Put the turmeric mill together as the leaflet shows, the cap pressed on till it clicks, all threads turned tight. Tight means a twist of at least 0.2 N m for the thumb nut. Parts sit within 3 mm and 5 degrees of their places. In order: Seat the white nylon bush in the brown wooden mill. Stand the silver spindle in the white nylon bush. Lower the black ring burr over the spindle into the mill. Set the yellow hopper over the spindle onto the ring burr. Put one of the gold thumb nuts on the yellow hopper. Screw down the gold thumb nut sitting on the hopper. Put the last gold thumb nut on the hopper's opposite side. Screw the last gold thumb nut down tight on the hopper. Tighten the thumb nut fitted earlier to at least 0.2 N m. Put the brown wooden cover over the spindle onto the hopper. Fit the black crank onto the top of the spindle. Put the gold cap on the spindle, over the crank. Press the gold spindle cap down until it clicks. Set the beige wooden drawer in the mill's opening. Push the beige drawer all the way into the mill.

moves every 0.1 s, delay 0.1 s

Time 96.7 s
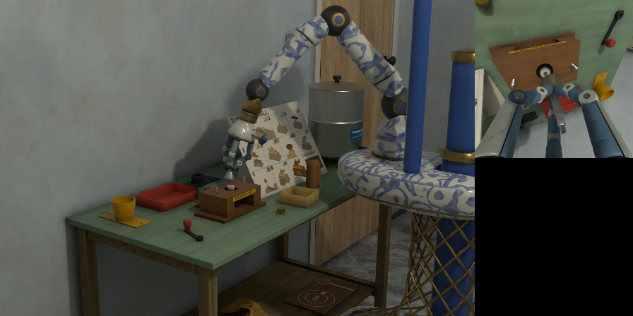C515 R494648777469595491409468475006t500489646i509505646m490506647e574536798

R498503499504496492500
R500503500
R501503500
R501505500
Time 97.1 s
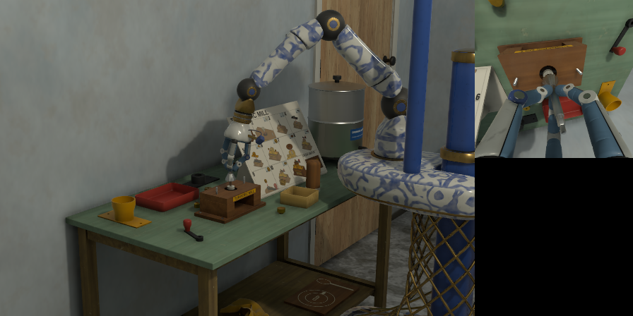C515 R493649777478597494407478469006t500489646i509505646m490506647e570540797

R500507500t499515491i481491488m521487486
R500508500
R500509500
R500508500
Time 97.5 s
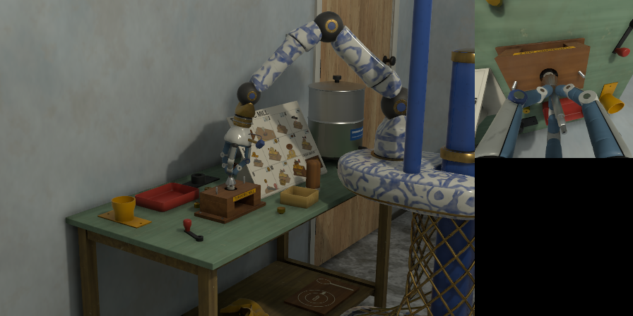C515 R493653777478597494407478470006t500489646i509506646m490506647e569541796

R500505500
hold
hold
Rt500508496i490495495m511493494
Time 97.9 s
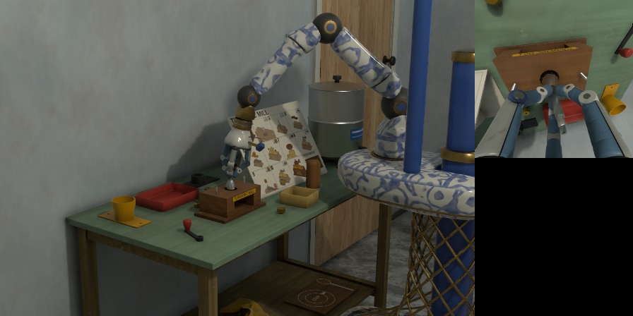C515 R493655777478597494407478470006t500489646i509506646m490506647e568542796

Rt500499500i499500500m501500500
Ri501500500m499500500
R500501500t500499500i501501500m499501500
Rt500499499i502501499m499501499
Rt500498499i502501499m498501499
Rt500491500i508504500m493504499
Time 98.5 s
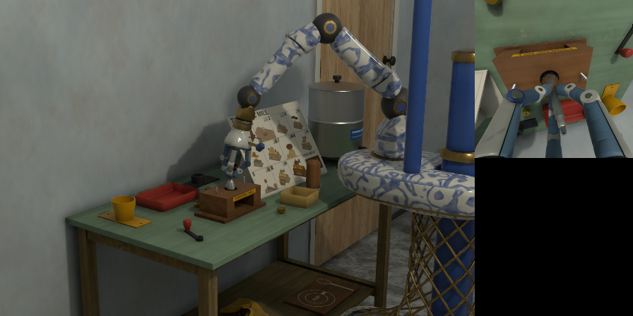C515 R493655777478597494407478470012t500486646i511507646m487507647e568542796

Rt500489501i509505501m492505500
Rt500492501
Ri504502500
hold
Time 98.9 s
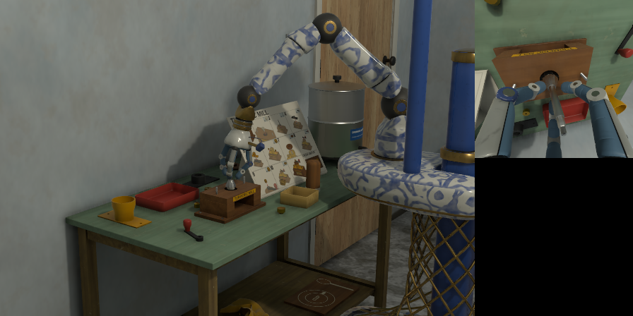C515 R493655777478597494407478470031t500476647i519512647m480512647e567542796

hold
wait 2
R500493500
R500483500
R501471500
